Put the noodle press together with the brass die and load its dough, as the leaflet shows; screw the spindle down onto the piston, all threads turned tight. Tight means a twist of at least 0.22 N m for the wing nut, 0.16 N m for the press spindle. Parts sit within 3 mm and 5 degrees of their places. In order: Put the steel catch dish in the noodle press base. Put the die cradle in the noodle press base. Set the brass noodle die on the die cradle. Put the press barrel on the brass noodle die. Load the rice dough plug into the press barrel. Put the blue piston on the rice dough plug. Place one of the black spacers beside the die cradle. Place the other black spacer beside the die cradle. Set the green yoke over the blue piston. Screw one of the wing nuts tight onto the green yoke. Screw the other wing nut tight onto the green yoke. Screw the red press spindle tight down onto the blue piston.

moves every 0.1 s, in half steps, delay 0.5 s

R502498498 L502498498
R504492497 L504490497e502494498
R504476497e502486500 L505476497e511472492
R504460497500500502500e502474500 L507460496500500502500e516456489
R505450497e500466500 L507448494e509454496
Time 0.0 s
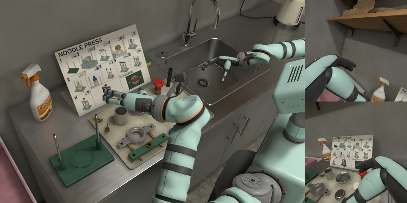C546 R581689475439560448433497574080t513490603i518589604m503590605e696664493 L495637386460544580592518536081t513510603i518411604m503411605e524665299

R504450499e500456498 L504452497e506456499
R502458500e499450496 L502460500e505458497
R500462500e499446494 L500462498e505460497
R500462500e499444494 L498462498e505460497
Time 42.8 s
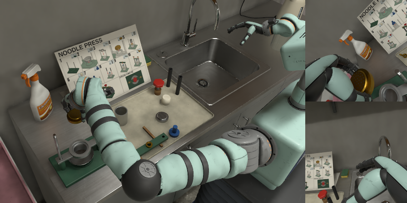C546 R607666512424560475466497594080t513490603i518589604m503590605e720659490 L454686406501600500577500436053t512493605i518428605m503428606e509647327

L506552499
L506534499
L504518499t502477497m501509498
L504506499
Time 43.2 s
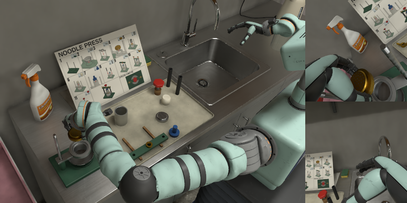C546 R607666512424560475466497594080t513490603i518589604m503590605e720659490 L453709405500600500578500437053t512493605i518428606m503428606e507654327

hold
hold
hold
hold
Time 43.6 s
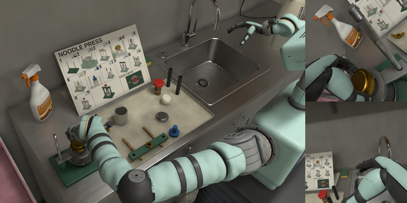C546 R607666512424560475466497594080t513490603i518589604m503590605e720659490 L453723405500600500578500437053t512493605i518428606m503428606e506660328

hold
L504494501
hold
L502494502
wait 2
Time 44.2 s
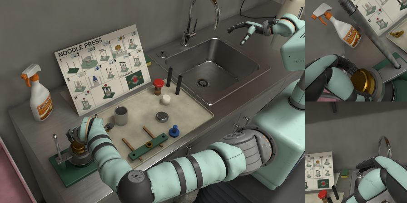C546 R607666512424560475466497594080t513490603i518589604m503590605e720659490 L453724405500600500578500437053t513493605i518428606m504428605e506661328

L502500498498500500500e498496502
L502506498496500501500e497500507
L502508500e496506509
L502504500
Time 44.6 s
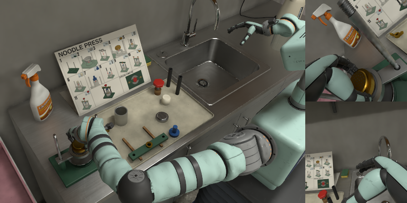C546 R607666512424560475466497594080t513490603i518589604m503590605e720659490 L454724406500600500578500437053t513493605i518428606m504428605e506661328

L504502497
hold
hold
hold
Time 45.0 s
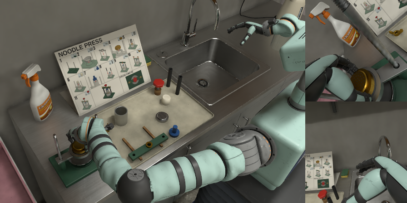C546 R607666512424560475466497594080t513490603i518589604m503590605e720660490 L453726406500600498578499437053t513493605i518428606m504428605e506661329

L502496500t501488499i499507499m500505499
Lt500499500i500500501m500500501
Lt500501500i500499500m500499500
L502492500t500501500i500498500m500498500
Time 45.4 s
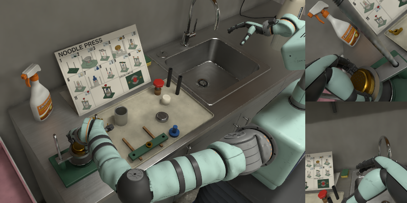C546 R607666512424560475466497594080t513490603i518589604m503590605e720658490 L453727406500600498578499437053t513493605i518428606m504428605e506661329

L502476500t500502500i500498500m500498500
L502454500t500502500i500497500m500497500
L502426500t500508500i500492500m500492500
L502404500
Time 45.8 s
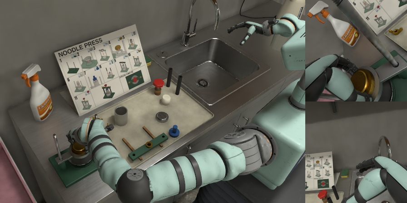C546 R607666512424560475466497594080t513490603i518589604m503590605e720658490 L453727406500600498578499437056t513495605i518427606m504427606e506661329

L504396501498500502500
L507396507498504502500
L514406520499510504500
L525422532497518507500
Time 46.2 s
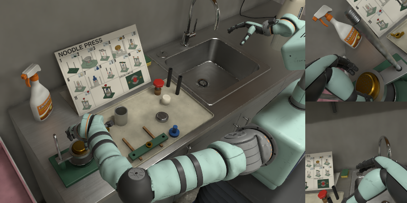C546 R607666512424560475466497594080t513490603i518589604m503590605e720658490 L453720406500600498578499437060t513497605i518424606m504425606e506659329

L534446546494526509500
L540468557494530511500
L543486561495532513500
L545498560495532513500
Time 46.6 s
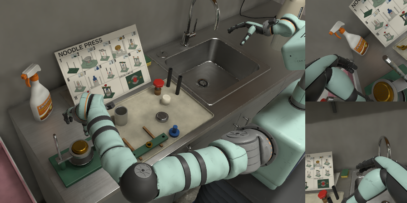C546 R607666512424560475466497594080t513490603i518589604m503590605e720658490 L454698407498600498576500435073t513504605i518418606m504418606e508651327

L545506560495532513500
L545512560495532513500
L545514560495532513500
L545514560495532513500
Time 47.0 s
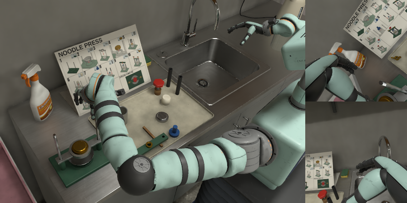C546 R607666512424560475466497594080t513490603i518589604m503590605e720658490 L462688418489599495562503421073t513504605i518418606m504418606e506650332

L545516558497532513500
L545520558497534513500m500499500e491514545
L545530558495534515500e492520549
L543542559495532513500
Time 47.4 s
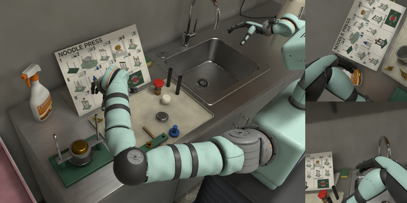C546 R607666512424560475466497594080t513490603i518589604m503590605e720658490 L473691434476597495537504407073t513504605i518418606m504418606e502654342

L537560552496528511500
L531578541498524511500
L521588524497516507500
L512586510498508502500
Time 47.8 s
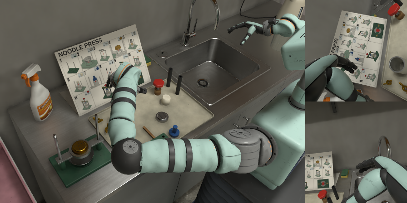C546 R607666512424560475466497594080t513490603i518589604m503590605e720659490 L482696448464593498512503401073t513504605i518418606m504418606e500659352

L507568503
L502548498
L501532496
L502518498
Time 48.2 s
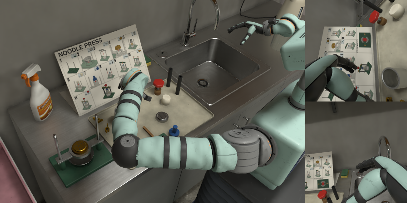C546 R607666512424560475466497594080t513490603i518589604m503590605e720659490 L488711457458591502495500400073t513504605i518418606m504417606e500666359

L500508498
hold
L502496498
hold
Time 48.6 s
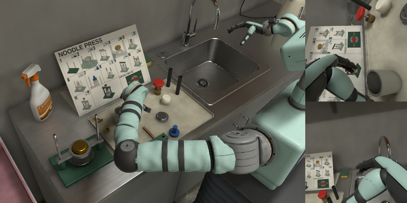C546 R607666512424560475466497594080t513490603i518589604m503590605e720659490 L489725458458591503492499400073t513504605i518418606m504417606e501676361

L500498498t499499500i500501500m500501500
L500514498t500496501
L502530498t500498500
L500532498t500497500i500501500
L500532498t500491501i500505501m500503500
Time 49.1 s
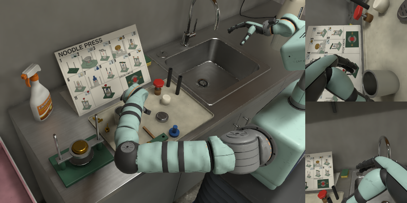C546 R607666512424560475466497594080t513490603i518589604m503590605e720659490 L489727458458591503492500400073t513504605i518418606m504417606e501677361

L502524498t499500500i501500500m500500499
L502516498t500494501i500504501m500503500
Lt500504499i500498499m500501500
L502500498t500499500i499500500m500502500
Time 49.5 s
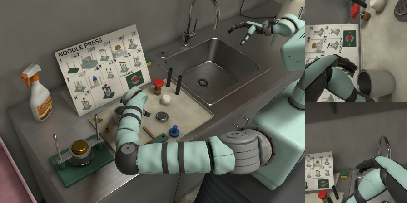C546 R607666512424560475466497594080t513490603i518589604m503590605e720659490 L489731458458591503493499400070t513501605i518419606m504418606e501679361

Lt500494500i500503500m500503500
Lt500499499i500502499m500505500
Lt500495499i500507499m500510500
Lt500506499i500509499m500505500
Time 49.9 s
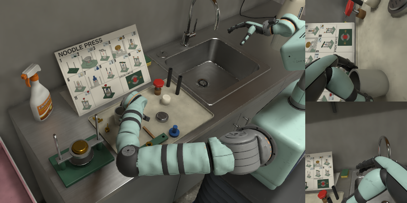C546 R607666512424560475466497594080t513490603i518589604m503590605e720659490 L489737458458591503492499400063t513496606i518422606m504421605e502683362

Lt500506500i500505500m500505500
Lt500499500i500501500m500501500
Lt500487500i500504500m500502500
Lt501478498i500510499m500504499
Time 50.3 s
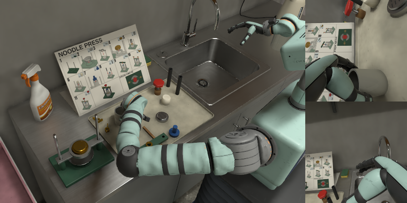C546 R607666512424560475466497594080t513490603i518589604m503590605e720659490 L489737458458591503493499400058t513495605i518424606m504424605e502683362

Lt501475497i500514499m500507499
Lt501478497
Lt501478497i499516498m500510498
hold
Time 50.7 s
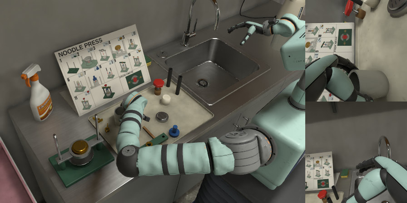C546 R607666512424560475466497594080t513490603i518589604m503590605e720659490 L489737458458591503492499400056t513498605i518430605m504429605e502683362

hold
hold
hold
L499496496
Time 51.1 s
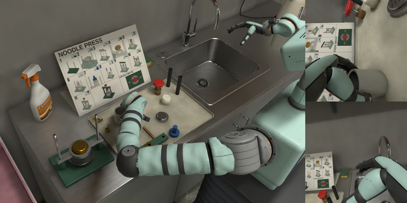C546 R607666512424560475466497594080t513490603i518589604m503590605e720659490 L489737458458591503492500400051t513493605i518430605m503429605e502683362

hold
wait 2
L502476498
L502450498
L502420498t500477497
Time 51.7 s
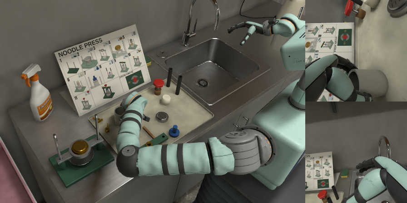C546 R607666512424560475466497594080t513490603i518589604m503590605e720659490 L489737458458591503492499400051t513493605i517430605m503430605e502683362

L500398498
L502390498
L502386498
L497386495500498500500
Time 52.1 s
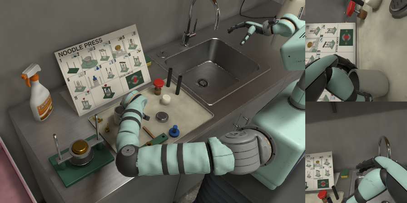C546 R607666512424560475466497594080t513490603i518589604m503590605e720659490 L489734458458591503492500400051t513493605i517430605m503430605e502682361

L494388489500496500500
L487394474500492500500
L475404458500486500500
L461420441500478500500
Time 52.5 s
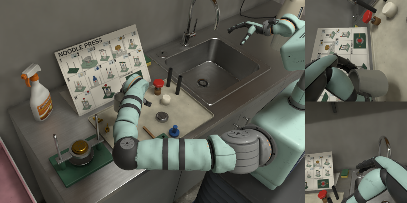C546 R607666512424560475466497594080t513490603i518589604m503590605e720659490 L489709458457590503492500400051t513493605i517430605m503430605e500668360

L452436426500472500500
L448454417500470500500
L445468411500468500500
L443472410498466500500t499477497
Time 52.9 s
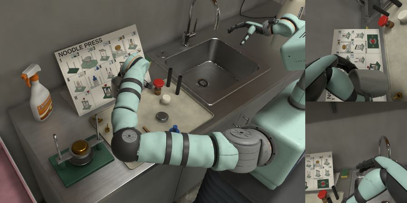C546 R607666512424560475466497594080t513490603i518589604m503590605e720659490 L486689454457590501497500400051t513493605i517430605m503430605e500658358

L441476412498466500500
L443486412500468500500
L446496415500468502500
L454518426498472502500
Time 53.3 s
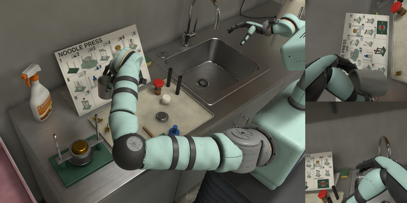C546 R607666512424560475466497594080t513490603i518589604m503590605e720659490 L474676435458591491522500402051t513493605i517430605m503430605e502649344

L464544442498480500500
L476570462500486500500
L487590476500490500500
L496598489e499518494
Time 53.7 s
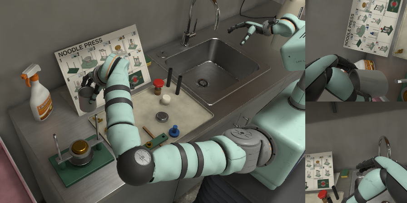C546 R607666512424560475466497594080t513490603i518589604m503590605e720659490 L460674415462590481545500411051t512493605i517430605m503429605e506645333

L501594496
L504574499
L504552499
L504532499
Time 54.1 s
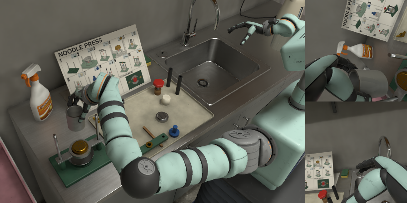C546 R607666512424560475466497594080t513490603i518589604m503590605e720659490 L454686406464590476555500417051t512493605i517430605m503430605e508647329

L504520499
hold
L502498498
hold
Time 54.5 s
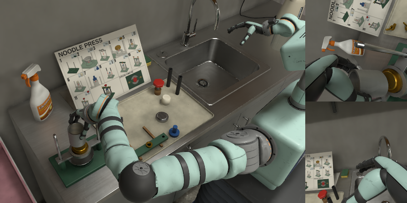C546 R607666512424560475466497594080t513490603i518589604m503590605e720659490 L454707406465590476556500417051t512493605i517430605m503430605e507653329

Lt502477497
L502496500
L504500501502500500500
L505504503504500497500
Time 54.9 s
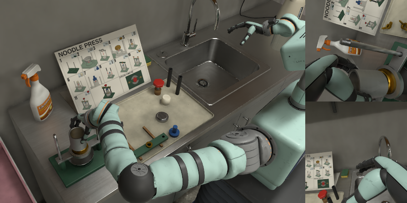C546 R607666512424560475466497594080t513490603i518589604m503590605e720659490 L454710406465590476556500417051t512493605i517430605m503430605e507654329

L505504503
L502502500
L502502498
L502504500
L502506500
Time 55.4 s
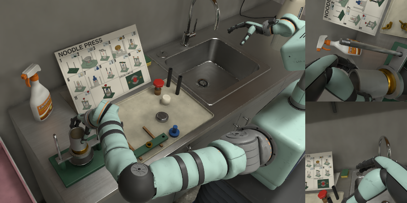C546 R607666512424560475466497594080t513490603i518589604m503590605e720659490 L454711406465591476556500417051t513493605i517430605m503430605e507654329

L502506500
L502502500
hold
hold
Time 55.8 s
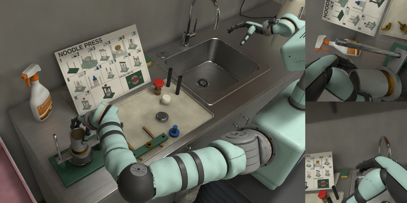C546 R607666512424560475466497594080t513490603i518589604m503590605e720659490 L454712406466591477556500417051t513493605i517430605m503430605e506655329

hold
hold
Lt500488499i500508499m501504499
Lt500499500i500501500m500501500
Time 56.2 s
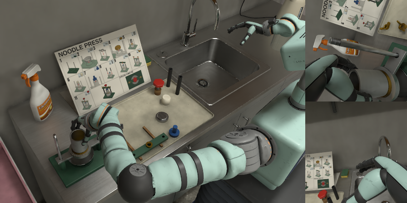C546 R607666512424560475466497594080t513490603i518589604m503590605e720659490 L454714406466591477556500417051t513493605i517430605m503430605e506656329

Lt500501500i500499500m500499500
L504492497t500501500i500498500m500498500
L504472497t500501500i500498500m500497500
L504450501t500502500i500497500m500497500
L512432508500504500500t500508500i500491500m500492500
L520422516500508500500t500503500i500496500m500497500
L533436530500512502500t500504500i500494500m500495500
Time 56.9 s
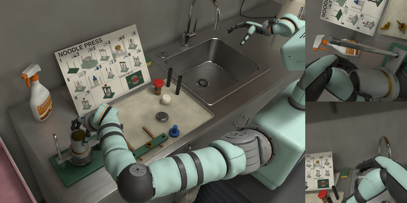C546 R607666512424560475466497594080t513490603i518589604m503590605e720659490 L454714406466591477556500417054t513496605i518429605m503429605e506656329

L548462543500516502500t500500499i500498500m500498500
L561490557500522500500t500501500
L571514567500526500500t500499500i500501500m500501500
L573528569500526500500i500501500m500501500
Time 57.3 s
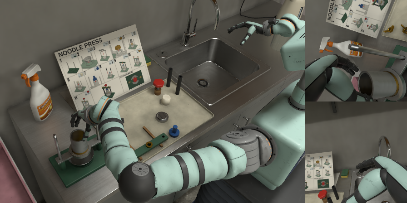C546 R607666512424560475466497594080t513490603i518589604m503590605e720659490 L455705407465591478555500416061t513498605i518425605m503425605e507652329

L573534567500526500500t500499500i500499500m501500500
L575534568500528500500t500499500i500501500m500501500e483526546
L575534568500528498500i500500499m500501500
L573536567500528498500t500495500i500503500m500502500
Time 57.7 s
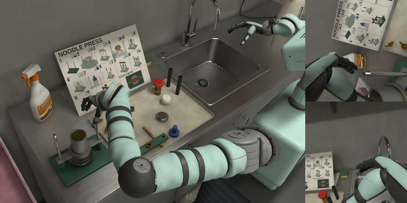C546 R607666512424560475466497594080t513490603i518589604m503590605e720659490 L465696417462591482544501410069t513501604i518420605m503420605e506651331

L573536567502528500500t500499500i500501500m500501500
L573536567502526500500
L573534569500526500500t500501500i500501500m500501500
L573534569500528500500
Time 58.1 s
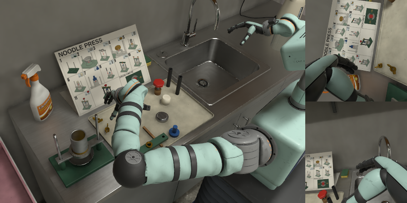C546 R607666512424560475466497594080t513490603i518589604m503590605e720659490 L482704433459590490524500403067t513500604i518420605m504421605e502657341

L573536567502528500500t500499500
L573534567502528502500i500501500
L571534567500528502500
L571534567500526500500t500495500i500504500m500502500
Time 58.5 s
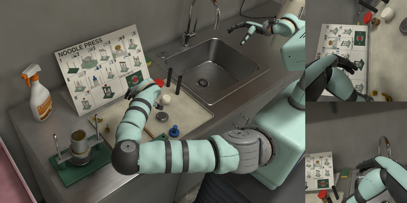C546 R607666512424560475466497594080t513490603i518589604m503590605e720659490 L498712449458591499504500400063t513498605i518422605m504422605e500665354

L571534565502526500500t500498500i500501500
L570534563502526500500t500496500i500504500
L564532560502526500500t500501500i500499500e531520563
L551524547502520500500
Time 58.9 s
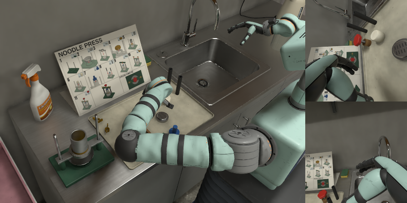C546 R607666512424560475466497594080t513490603i518589604m503590605e720659490 L514721465458590507482500402062t513498605i518423605m504423605e501674370

L535516532502514500500i500499500
L522510520502510500500
L515504511500506500500
L507502505
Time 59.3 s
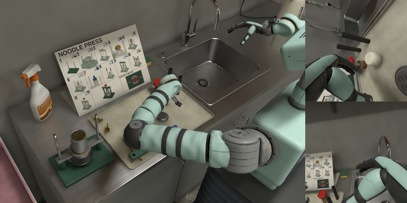C546 R607666512424560475466497594080t513490603i518589604m503590605e720659490 L531729480460590515463499407057t513495605i518426605m504425605e507682386

hold
hold
hold
L499508496t500498500i500502500m500501500
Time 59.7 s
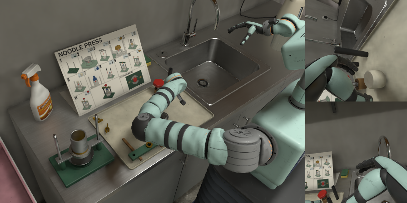C546 R607666512424560475466497594080t513490603i518589604m503590605e720659490 L540734489462590521452500412058t513496605i518425605m504425605e512684395

L499522496t500495500i500504500m500502500
L499526496t500499500i500501500m500501500
L499522496t500495500i500504500m500502500
L501518496t499500500i500501500m500502500
